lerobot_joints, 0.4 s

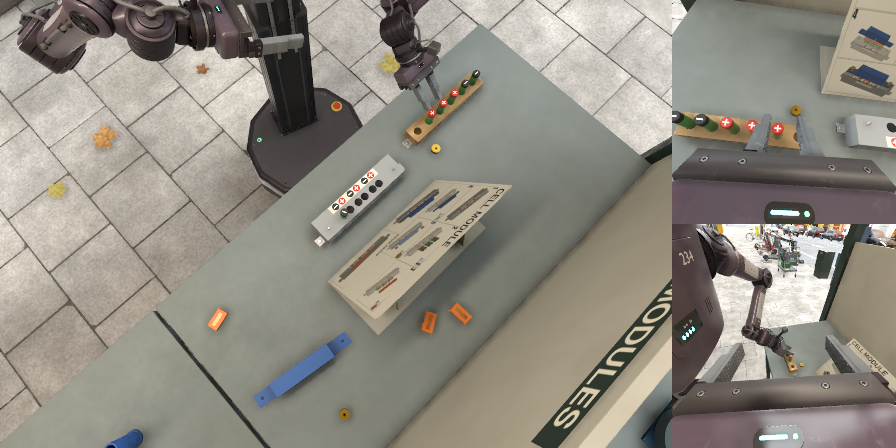R joints 0 61 30 144 -63 43 -112, 306 -103 1369, 3 95 -33, 99 3 16, 110. L joints 46 54 -125 119 75 -69 -121, 375 247 959, 68 25 -69, 34 -94 0, 34. Torso joints 914. Base. Camera 808 -242 1976, -23 11 -97, 43 90 0
{"right_j1.pos": 0.5, "right_j2.pos": 60.8, "right_j3.pos": 30.4, "right_j4.pos": 144.0, "right_j5.pos": -63.2, "right_j6.pos": 42.8, "right_j7.pos": -111.7, "right_grip.pos": 100, "left_j1.pos": 45.6, "left_j2.pos": 53.9, "left_j3.pos": -124.6, "left_j4.pos": 118.5, "left_j5.pos": 74.5, "left_j6.pos": -68.5, "left_j7.pos": -121.5, "left_grip.pos": 31, "t1.pos": 913.7, "forward.pos": 0.0, "left.pos": 0.0, "turn_left.pos": 0.0}

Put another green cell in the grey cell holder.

{"right_j1.pos": 0.4, "right_j2.pos": 60.8, "right_j3.pos": 30.4, "right_j4.pos": 144.0, "right_j5.pos": -63.2, "right_j6.pos": 42.8, "right_j7.pos": -111.6, "right_grip.pos": 100, "left_j1.pos": 44.0, "left_j2.pos": 47.9, "left_j3.pos": -125.6, "left_j4.pos": 113.1, "left_j5.pos": 84.6, "left_j6.pos": -73.5, "left_j7.pos": -124.2, "left_grip.pos": 31, "t1.pos": 913.7, "forward.pos": 0.0, "left.pos": -0.2, "turn_left.pos": 0.0}
